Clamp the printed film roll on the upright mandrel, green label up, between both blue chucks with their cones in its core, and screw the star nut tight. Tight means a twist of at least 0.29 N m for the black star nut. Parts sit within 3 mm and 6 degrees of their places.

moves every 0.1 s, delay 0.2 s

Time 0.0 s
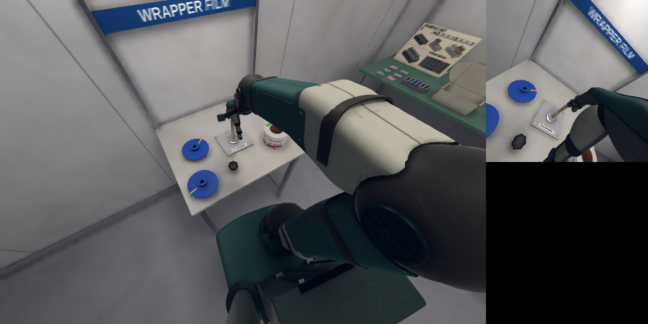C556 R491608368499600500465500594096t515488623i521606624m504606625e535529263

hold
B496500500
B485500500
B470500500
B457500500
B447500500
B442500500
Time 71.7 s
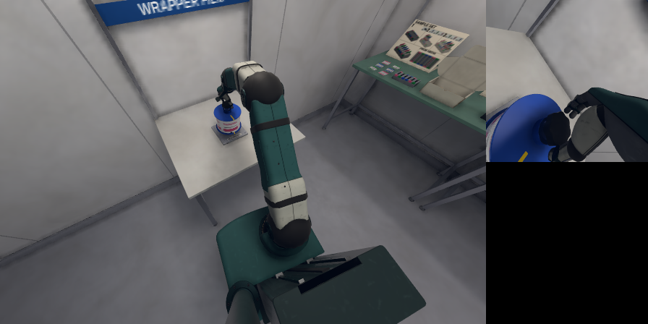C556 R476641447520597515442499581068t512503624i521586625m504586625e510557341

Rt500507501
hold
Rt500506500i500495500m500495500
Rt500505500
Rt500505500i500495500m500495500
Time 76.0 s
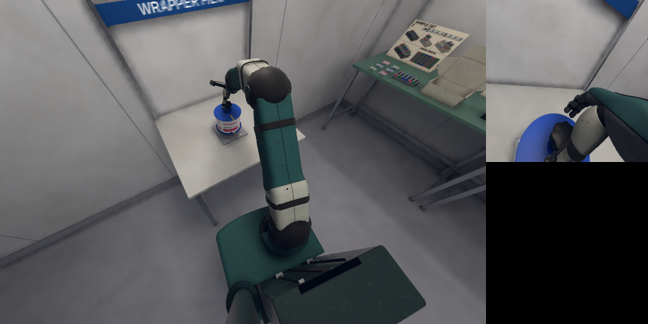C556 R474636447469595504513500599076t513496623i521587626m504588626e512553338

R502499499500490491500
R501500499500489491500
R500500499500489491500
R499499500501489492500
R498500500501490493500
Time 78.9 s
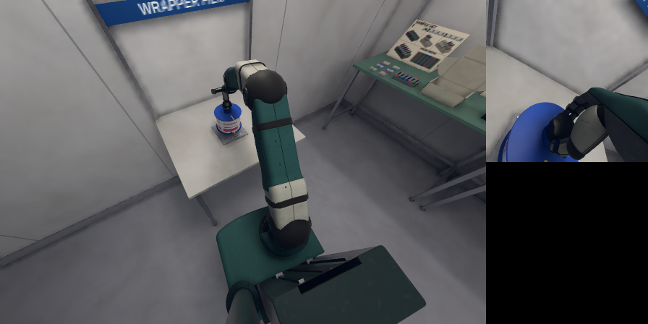C556 R476641445493600498481500598047t514514624i521576625m504576625e511555340

R504501500500511508500t510543486m500482495
R504501500500510507500
R504501500500507505500t515543487
hold
Rt518543486m499480494
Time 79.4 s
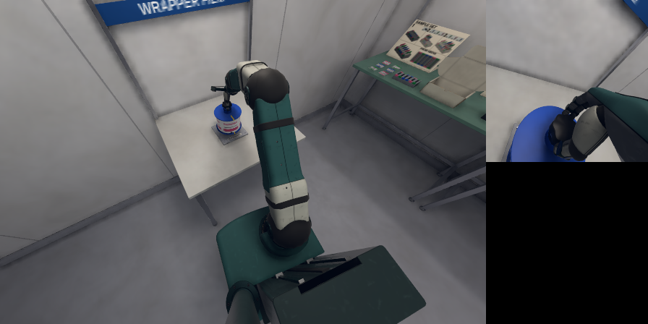C556 R476641445479598500500500600046t506515623i522575625m505577625e512554339

hold
Rt519543486
hold
Rt520543485i498472491
hold
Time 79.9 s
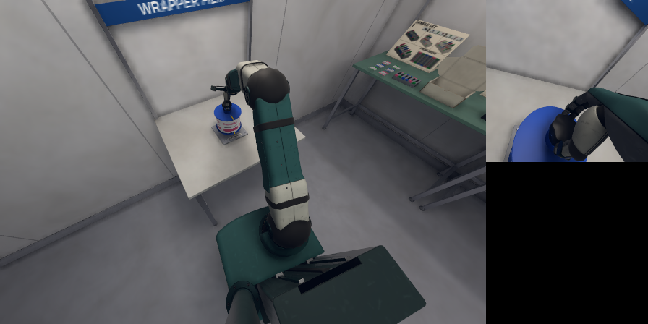C556 R476641445478598500501500600046t507515623i522575625m504577625e512554339

Rt521544485
hold
hold
Rt521544485m500481495
hold
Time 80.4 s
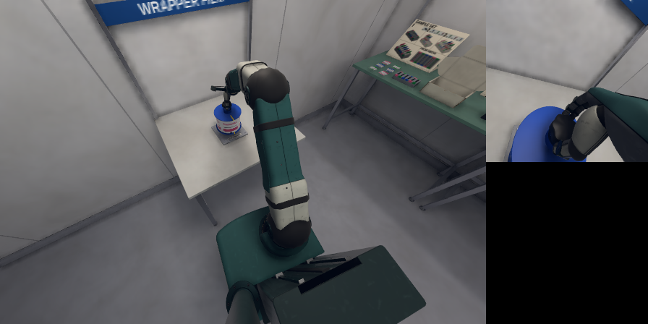C556 R475641445478598500501500600047t509515624i521575625m504577625e512554339

hold
hold
R504501500500504503500
R505501500500506504500
R505501500500506504500
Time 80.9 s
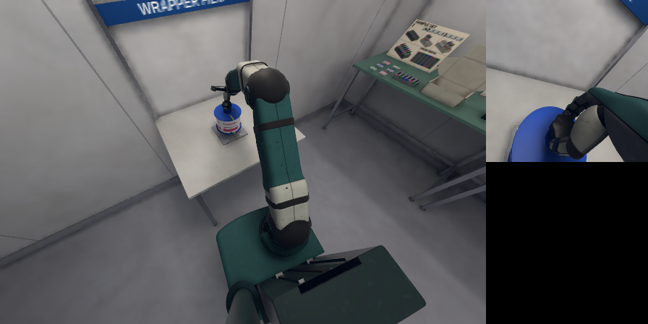C556 R476641445478598501501500600046t516515624i521575625m504577625e512554339

R505501500499505503500
R505501500499504502500
hold
hold
hold
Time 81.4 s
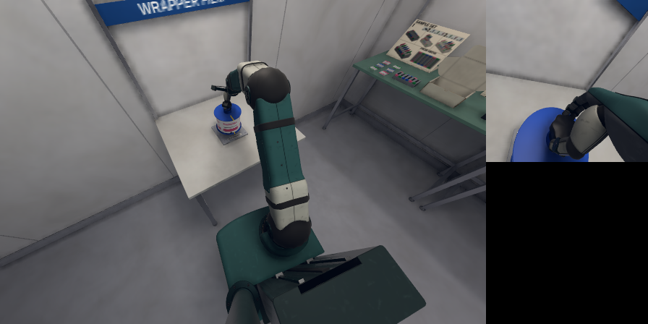C556 R476641445474596502507500600046t516515624i521575625m504577625e512554338

hold
hold
Rt507525495i499484497m500489498
R504500500t501502500i500498500m500499500
Rt500498500i500502500m500502500
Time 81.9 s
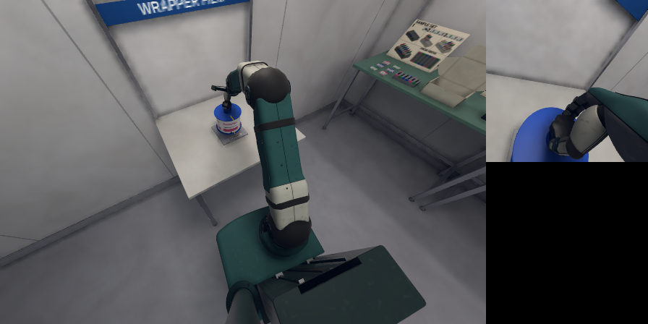C556 R476641445474596502507500600046t517515624i521575625m504577625e512554338

R504500500500502501500t500496500i500504500m500504500
Rt500491500i500509500m500508500
R503498500t499480499i500522499m500522499
R501490500i500521499m500519499
R501480499t499489500i500513500m500512500
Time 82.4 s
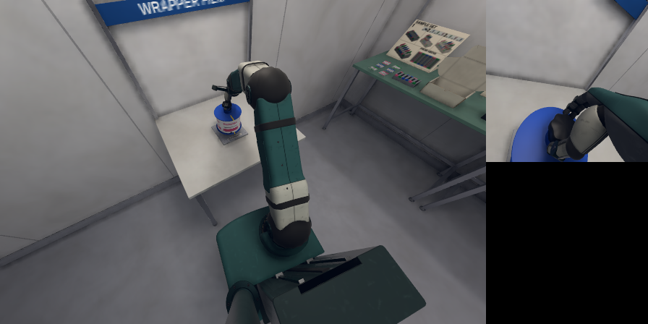C556 R477641445473596503509500600060t517508624i521583626m504584626e513553338

R502469493502498499500i500503500
R505462483506495497500
R509467464513489494500t500501500
R513476447519485490500
R514482442521485489500
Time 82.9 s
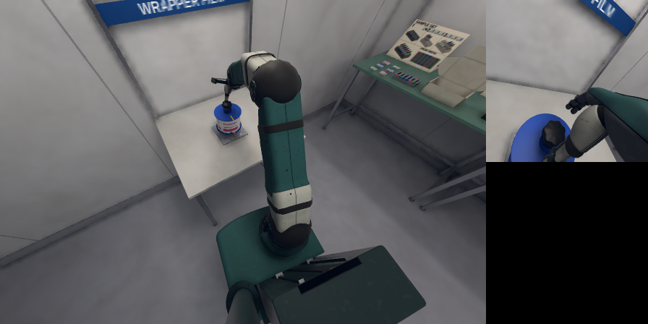C556 R478626440475597508503492600091t515493624i521599625m504600626e515547331

R512486447519487489500
R508490461514490491500
R505494474509494493500
R502498487504497496500
hold
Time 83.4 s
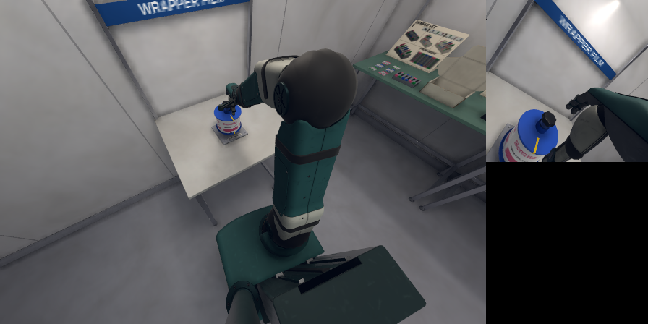C556 R485618416488592536477462590091t515494624i521599625m504600626e522531303

hold
hold
hold
R500499500500500500500
hold
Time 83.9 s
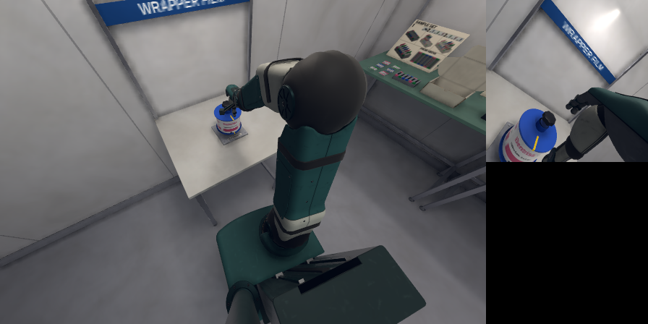C556 R486618414489592538474461588091t515494624i521599625m504600626e523530300

R500500500
hold
hold
hold
hold
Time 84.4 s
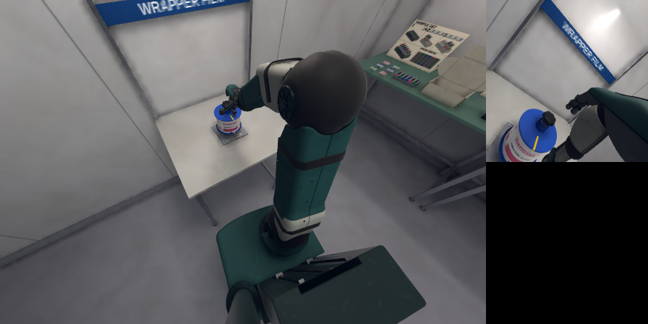C556 R486617414489592538474461588091t515494624i521599625m504600626e523530300

done
